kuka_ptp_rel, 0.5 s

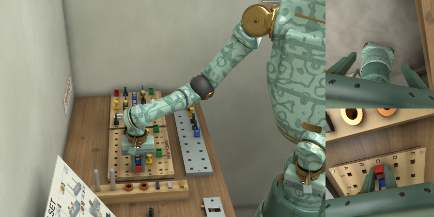R joints 14 30 12 74 63 -113 -18, 388 -502 838, 0 0 -100, 60 -80 0, 21. L joints 14 -3 -35 102 66 -150 99, 346 43 899, 0 0 -100, 0 -100 0, 110. Torso joints 439. Base. Camera 1315 165 1774, -73 -45 -52, -52 85 0

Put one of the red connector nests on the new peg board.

R: PTP_REL {A1 0.30, A2 -0.09, A3 -0.24, A4 -1.05, A5 -0.61, A6 1.05, A7 -0.32}
R: GRIP(0.0)
L: PTP_REL {A1 0.08, A2 -0.04, A3 -0.01, A4 -0.12, A5 -0.01, A6 0.03, A7 -0.01}
